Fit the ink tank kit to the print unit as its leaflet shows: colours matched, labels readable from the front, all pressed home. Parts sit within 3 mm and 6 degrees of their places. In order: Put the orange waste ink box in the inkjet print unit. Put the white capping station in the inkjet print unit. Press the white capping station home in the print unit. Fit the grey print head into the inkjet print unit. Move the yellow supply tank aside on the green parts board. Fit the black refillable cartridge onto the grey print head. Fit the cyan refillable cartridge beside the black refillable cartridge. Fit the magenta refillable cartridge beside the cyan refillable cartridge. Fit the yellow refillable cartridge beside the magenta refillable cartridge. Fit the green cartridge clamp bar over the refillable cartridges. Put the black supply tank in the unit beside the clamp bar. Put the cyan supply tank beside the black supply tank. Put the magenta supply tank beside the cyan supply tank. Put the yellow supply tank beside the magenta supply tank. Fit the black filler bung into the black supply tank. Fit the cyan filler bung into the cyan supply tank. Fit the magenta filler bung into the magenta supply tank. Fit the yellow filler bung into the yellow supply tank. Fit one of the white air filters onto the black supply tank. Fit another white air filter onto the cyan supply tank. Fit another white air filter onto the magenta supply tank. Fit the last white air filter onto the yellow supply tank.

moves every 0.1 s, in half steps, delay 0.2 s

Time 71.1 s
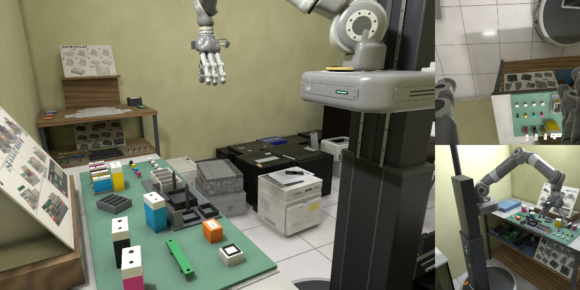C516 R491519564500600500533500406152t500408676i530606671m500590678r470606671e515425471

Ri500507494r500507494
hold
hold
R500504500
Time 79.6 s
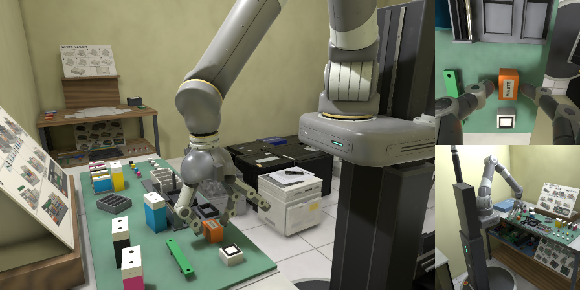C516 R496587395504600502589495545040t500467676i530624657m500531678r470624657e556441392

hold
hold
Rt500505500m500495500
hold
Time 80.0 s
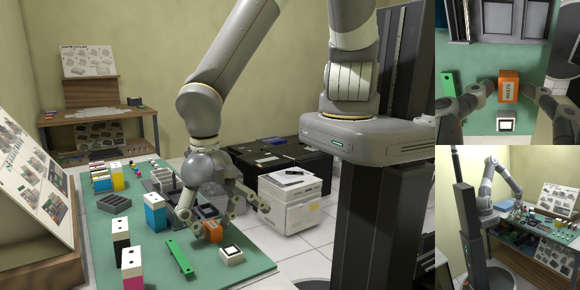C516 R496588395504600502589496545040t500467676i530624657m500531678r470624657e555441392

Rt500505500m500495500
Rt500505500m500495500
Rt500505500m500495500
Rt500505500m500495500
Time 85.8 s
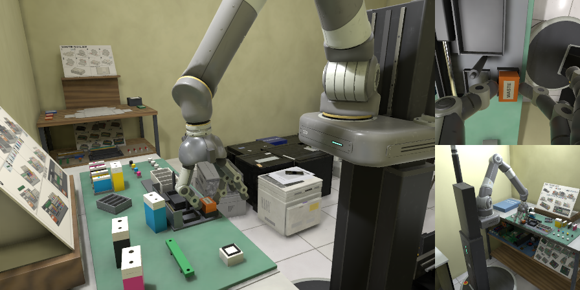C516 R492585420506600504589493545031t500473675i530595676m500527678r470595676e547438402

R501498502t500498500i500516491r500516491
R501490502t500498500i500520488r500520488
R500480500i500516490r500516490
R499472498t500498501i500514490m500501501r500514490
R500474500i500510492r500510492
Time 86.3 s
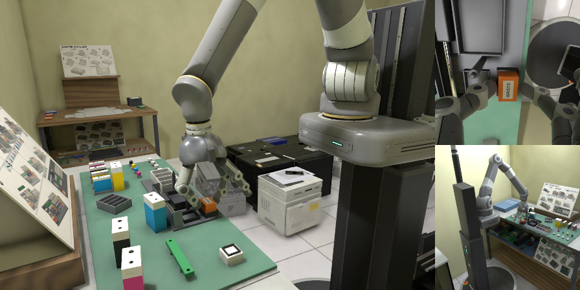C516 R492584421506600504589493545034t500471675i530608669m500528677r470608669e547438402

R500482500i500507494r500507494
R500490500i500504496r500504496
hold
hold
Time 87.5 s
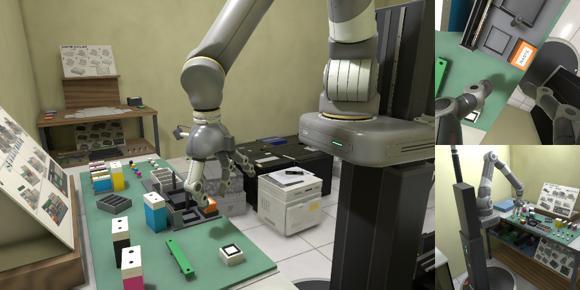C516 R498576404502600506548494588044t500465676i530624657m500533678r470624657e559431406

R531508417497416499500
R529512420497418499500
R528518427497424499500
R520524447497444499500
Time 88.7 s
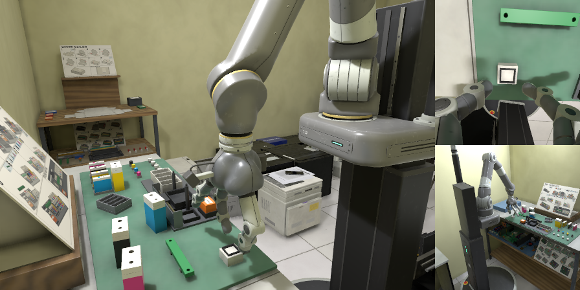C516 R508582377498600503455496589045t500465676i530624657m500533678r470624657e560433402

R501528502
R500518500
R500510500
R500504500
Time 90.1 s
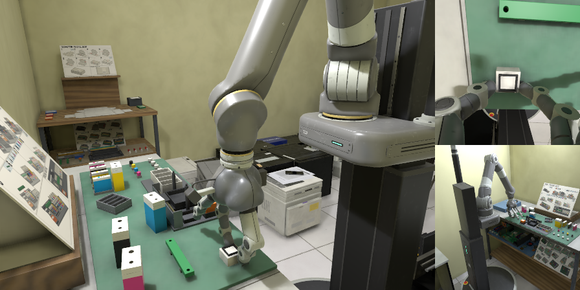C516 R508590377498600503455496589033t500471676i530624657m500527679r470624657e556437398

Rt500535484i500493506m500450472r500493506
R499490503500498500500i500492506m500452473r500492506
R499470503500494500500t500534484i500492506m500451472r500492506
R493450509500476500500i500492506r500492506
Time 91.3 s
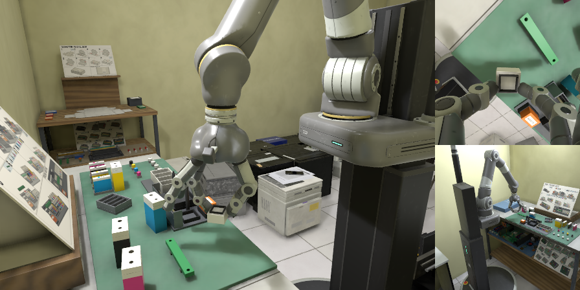C516 R500571388496600501402496519028t500473675i530600673m500525677r470600673e557426419

R473488533502418499500
R472492535500418500500
R472494535500418500500
R471494533500418500500
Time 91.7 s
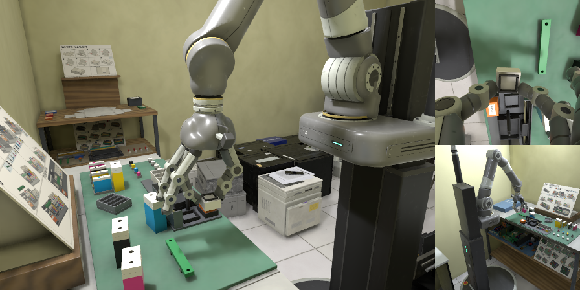C516 R494568395496600499410496457028t500473675i530595676m500525678r470595676e554425427

R473498533500416500500
R472500535500414500500
R470504536500414500500
R470506536500414500500
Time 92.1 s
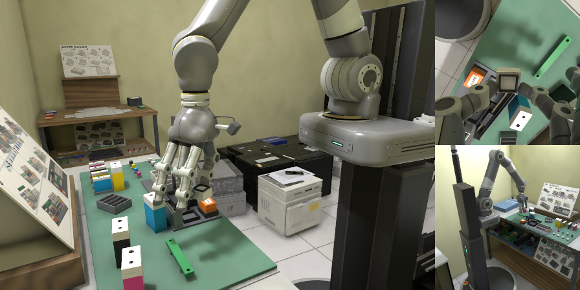C516 R487567403498600496454496411028t500473675i530594676m500525677r470594676e550425434

R472516535500416500500
R473528533500418500500
R481546524500440500500
R491560510501474502500
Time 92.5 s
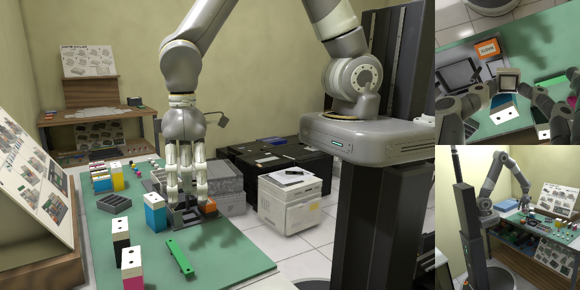C516 R480570412501600496527496404028t500473675i530594676m500525678r470594676e540429442

R499558503
R502544499
R502524499
R502508499
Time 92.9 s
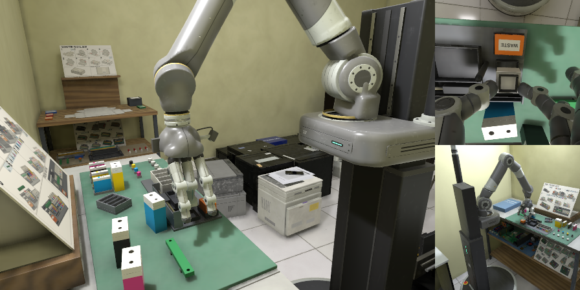C516 R478582414502600497545496411028t500473675i530594676m500525678r470594676e531435442

hold
R500500500500500500500
hold
R500504500499500498500
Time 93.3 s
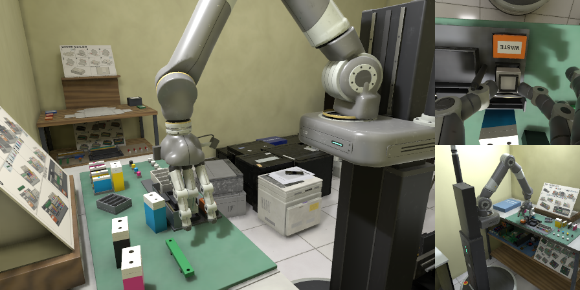C516 R479584414501600496545496411028t500473675i530594676m500525678r470594676e531436442

R500508500501500496500
R498510501
R498508501
R500506500
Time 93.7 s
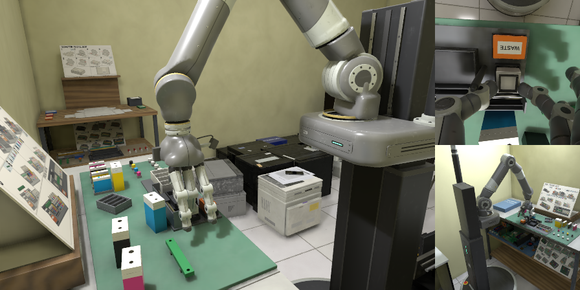C516 R479585414503600497545496411028t500473675i530594676m500525678r470594676e530436442

R500508500
R500510500
R500510500
R500506500
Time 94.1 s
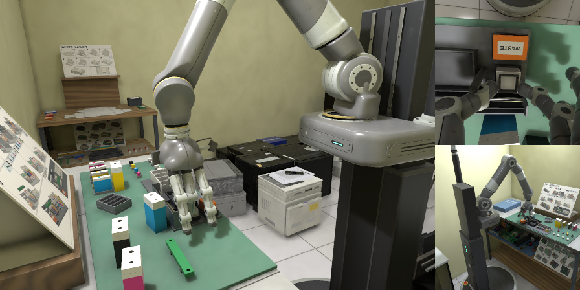C516 R478587414504600497545496411028t500473675i530594676m500525678r470594676e528438442

hold
hold
Rt500531486m500452474
Rt500516495m500475491
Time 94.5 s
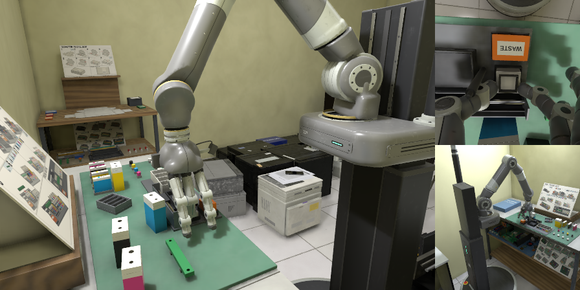C516 R478588414503600497545496411029t500473675i530594676m500525678r470594676e527438441

Rt500499500m500499500
Rt500498500m500501500
Rt500497500m500502500
Rt500497500m500503500
hold
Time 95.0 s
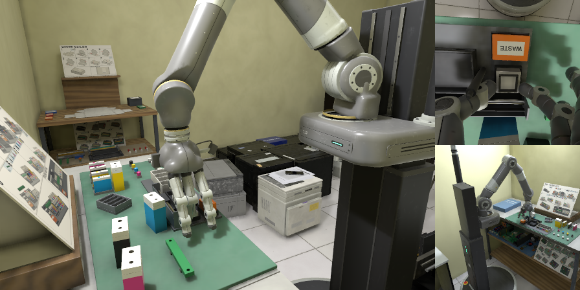C516 R478588414503600497545496411034t500471676i530594676m500528678r470594676e527438441

hold
Rt500498500i500514493m500502500r500514493
Ri500517491r500517491
Ri500517490r500517490
R500496500t500499500i500516489r500516489
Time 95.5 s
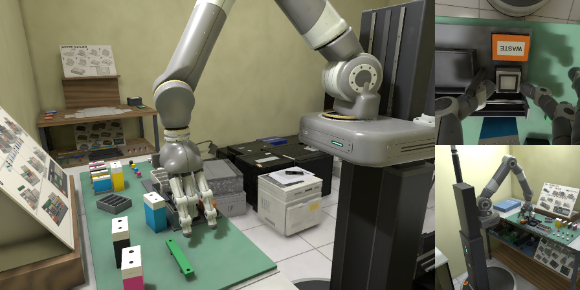C516 R478588414503600497545496411040t500467676i530605671m500531678r470605671e527438441

R500490500i500513490r500513490
R500482500i500509492r500509492
R500476500i500505496r500505496
R500476500
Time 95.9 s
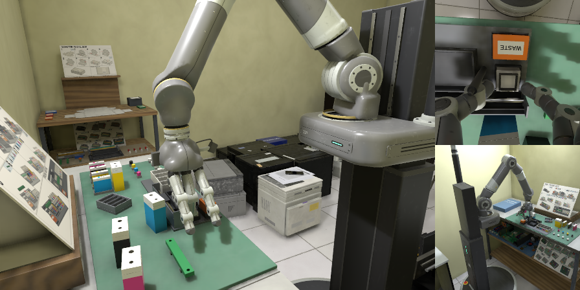C516 R478586414503600497545496411041t500467676i530622659m500531678r470622659e529437442

R502482499i500501499r500501499
R500492500
Ri500501499r500501499
R500500500i500503497r500503497
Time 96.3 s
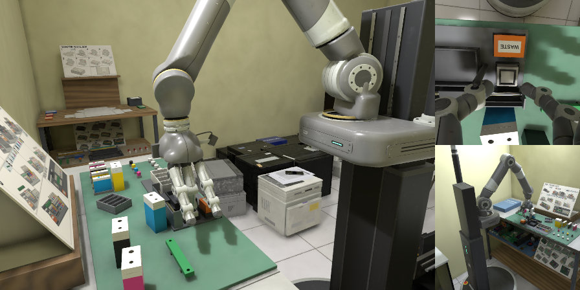C516 R478582414503600497545496411041t500467676i530623658m500531678r470623658e531435442

Ri500503497r500503497
Ri500503497m500499500r500503497
R500500500501500497500t500509500m500490500
R500500500506500492500t500512500m500487500
R502500499507500491500t500512500m500487500
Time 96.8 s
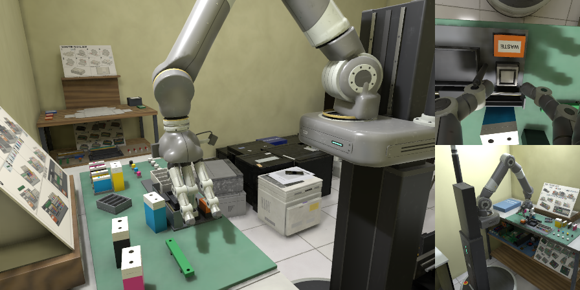C516 R478582414504600497545496411038t500468676i530621661m500529678r470621661e531435442

R502502499507498491500t500511500m500494499
R503502501509500489500t500505500m500495499
R503502501509500489500t500501500m500499500
R502502499509500489500t500507497i500502498m500486495r500502498
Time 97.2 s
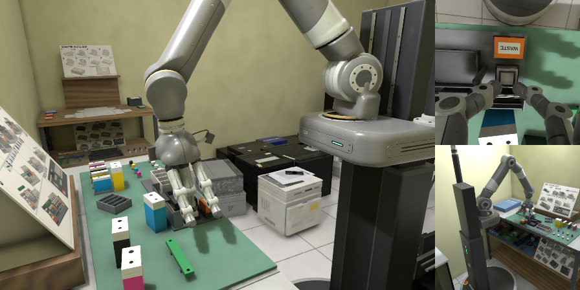C516 R479582414511599502545497411014t500480676i530621660m500518678r470621660e529437440

R502502499509500490500t500502500i500504496m500498500r500504496
R502502499507500491500t500509497i500502498m500488495r500502498
R502502499507498489500t500498501i500505496m500504502r500505496
R501502502506498492500t500498501m500505502
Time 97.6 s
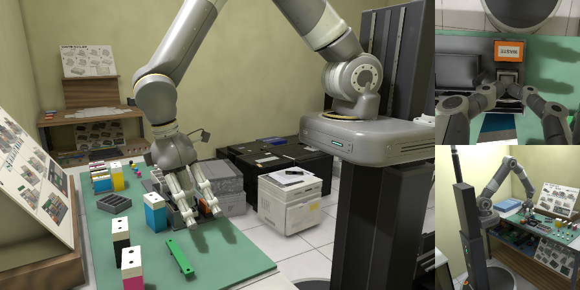C516 R480583414519598508545499411003t500484675i530620661m500510676r470620661e526440437

R500502500503500497500
R500502500i500504496
R500506500i500503497r500503497
R500508500
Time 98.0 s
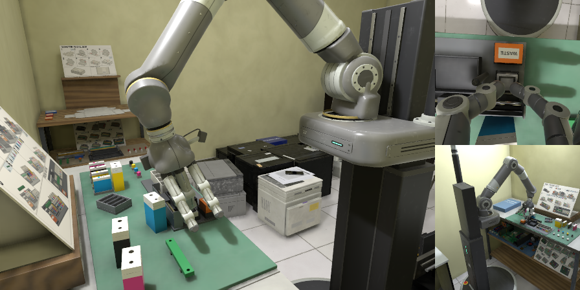C516 R480583414523597512545500411007t500484675i530623659m500514678r470623659e523443435

R500510500m500501501
R499514503r500503497
R499516503
R499518503m500502503
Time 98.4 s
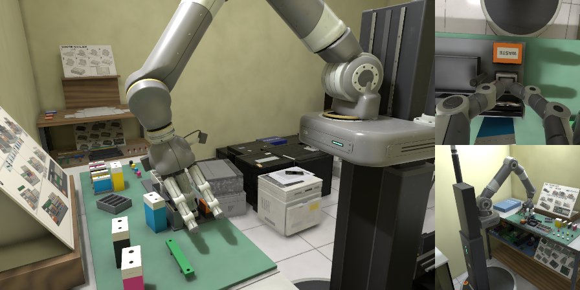C516 R480584414523597511545500411006t500484675i530622659m500513676r470622659e523443435

R497520503t500504499i500501499m500497500r500501499
R498520505t500509496i500498502m500489496r500498502
R500518500t500512496i500494505m500484493r500494505
Rt500507498i500492506m500489495r500492507
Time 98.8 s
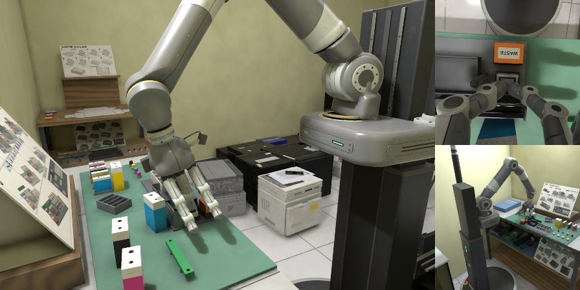C516 R480585414523597512545500411000t500487674i530621660m500509676r470622660e522444435

Rt500493504i500505495m500507503r500505495
Rt500492504r500506495
R502516495t500491505r500509492
R502518495t500491505m500506503r500505496
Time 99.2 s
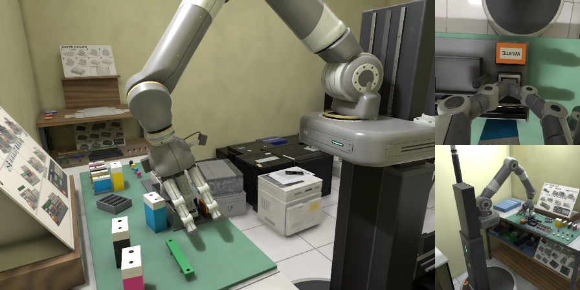C516 R480585415522597512545501411000t500488673i530621660m500509676r470619662e522444435

R501520497t500490505m500507503r500504496
R501522497t500490505m500508503
R501524497t500489505m500510504r500502498
Rt500488505m500511504
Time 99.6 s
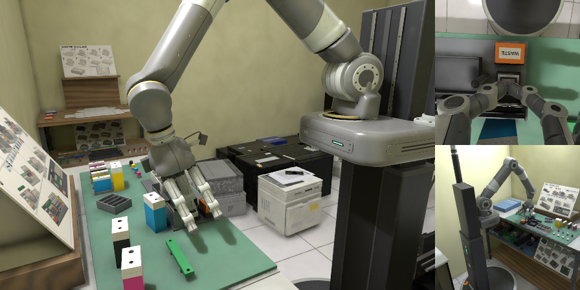C516 R480585414522597512545501411000t500487674i530624657m500509676r470623658e522444435

Rt500488506m500512505
Rt500487506m500513505
Rt500486506m500514505
R501514497t500475505m500525504
R501496497t500463504m500537503
R502462499t500452501m500550501
R505420496t500474498m500552499
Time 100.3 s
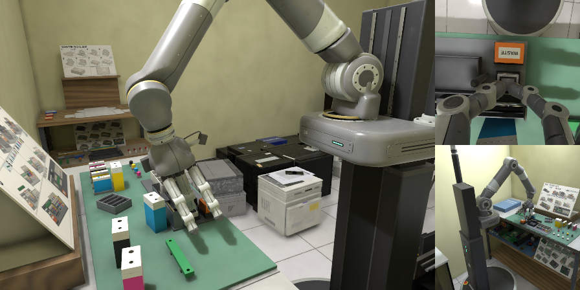C516 R479584414522597513545501411012t500478677i530624657m500513676r470625657e522444435

R505400502t500485497m500511499
R501404502t500502498m500490500
R489430506500526500500t500508499m500484501
R477460519501562502500t500509500m500490500
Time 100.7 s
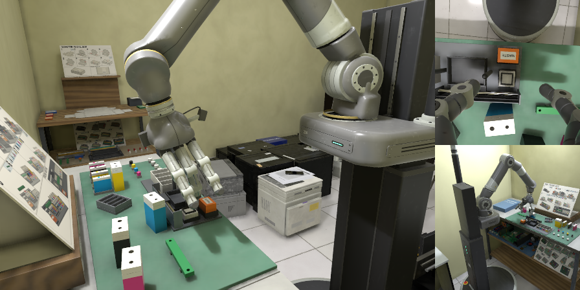C516 R480565414522597512546500411085t500445676i530624657m500554678r470625657e533434438

R468484530499586503500
R465494533499592504500
R467496533502594506500
R468498530502594506500
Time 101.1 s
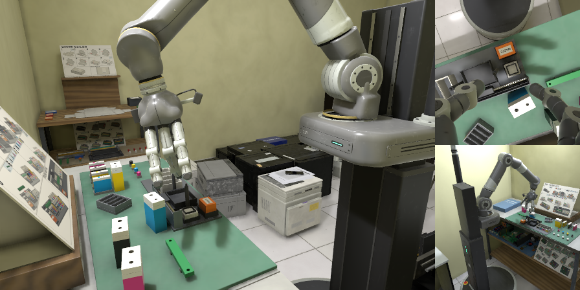C516 R474559419522597498488501401068t500453676i530625657m500544678r470625657e535433441

R468500530502594506500
R468502530504592505500
R469500528506592504500
R469500528506592504500
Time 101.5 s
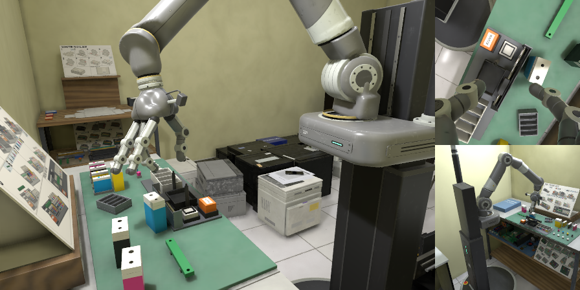C516 R467559425514598488431501428067t500454676i530625657m500544678r470625657e536432443

R467502528505594502500
R467504528504594501500
R467504528506592500500
R467504526506592500500
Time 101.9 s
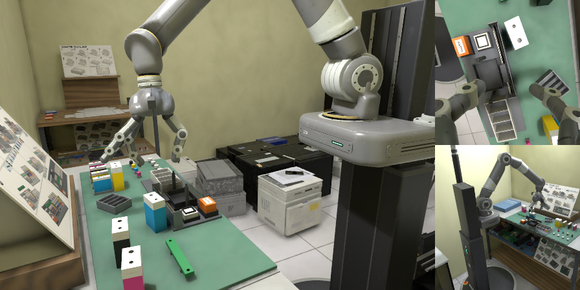C516 R460559431503599486400502492067t500454676i530625657m500544678r470625657e537432441

R467506526506594498500
R467508528506594498500
R467508526505592496500e479520458
R467510526504592494500
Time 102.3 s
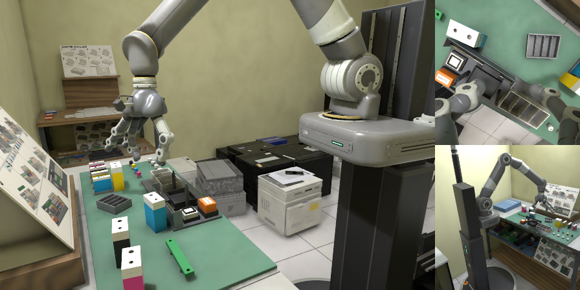C516 R452560438497600491421503561067t500454676i530625657m500544678r470625657e535433436

R465512527502592495500
R466514529502592495500
R467516528501592496500
R467522526501594496500
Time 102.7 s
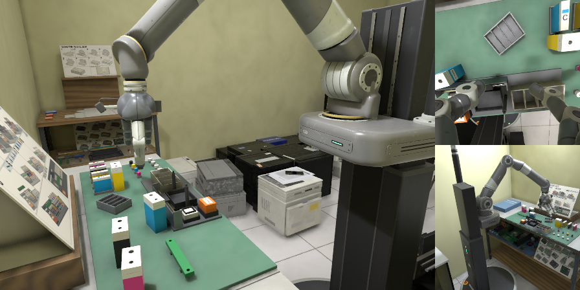C516 R444563444497600496481503598067t500454676i530625657m500544678r470625657e529439428

R470526523499580496500
R479530518499556498500
R489524512500532500500
hold
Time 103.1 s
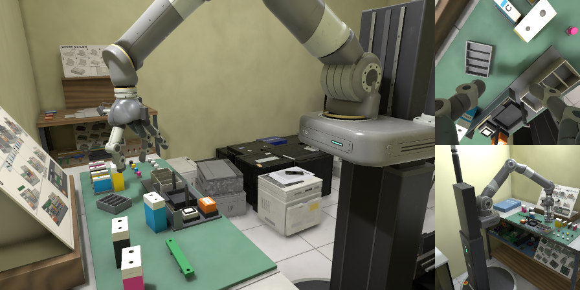C516 R438568449499600497545503589067t500454676i530625657m500544678r470625657e520449422

hold
R500498500
hold
R499498496500500500500
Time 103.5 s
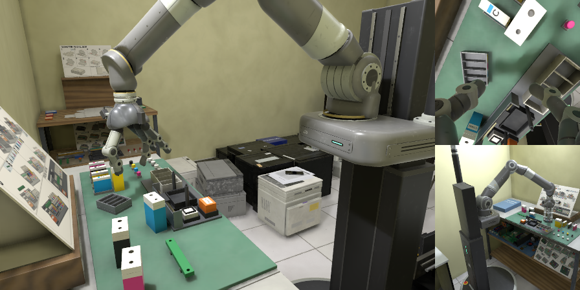C516 R437570450498600498553503585067t500454676i530624657m500544678r470625657e518452421

R493490486
R482486472
R468502450
R461524435
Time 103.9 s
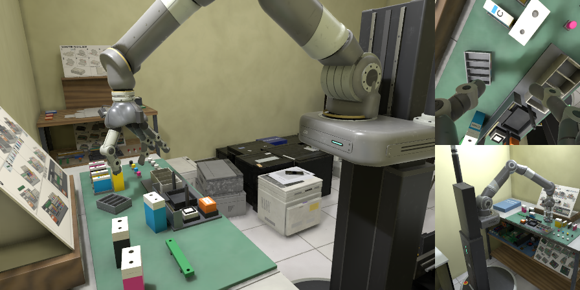C516 R435568448498600497553503585067t500454676i530625657m500544678r470625657e518452420

R465546442
R477554459
R488546479
R495532493
